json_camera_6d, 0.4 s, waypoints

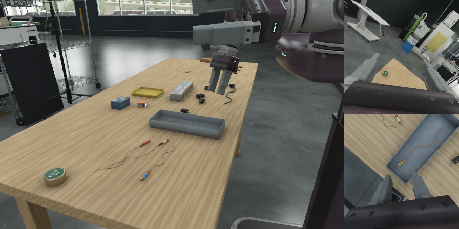R 159 -89 862, -25 95 17, -47 -28 84, 44. L 46 -159 396, -99 4 12, 5 -74 67, 94. Base. Camera 431, -2 -91 -41
{"right": {"position": [0.159, -0.089, 0.862], "rotation": [-0.849, -0.129, -0.513, -0.466, -0.275, 0.841], "gripper": 0.044}, "left": {"position": [0.046, -0.159, 0.396], "rotation": [-0.117, -0.669, -0.734, 0.047, -0.742, 0.668], "gripper": 0.094}, "base": [0.000, 0.000, 0.000]}

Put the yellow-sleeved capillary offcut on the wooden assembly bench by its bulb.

{"right": {"position": [0.160, -0.061, 0.859], "rotation": [-0.961, -0.189, -0.202, -0.095, -0.459, 0.883], "gripper": 0.043}, "left": {"position": [0.048, -0.160, 0.397], "rotation": [-0.116, -0.670, -0.734, 0.049, -0.742, 0.669], "gripper": 0.094}, "base": [0.000, 0.000, 0.001]}
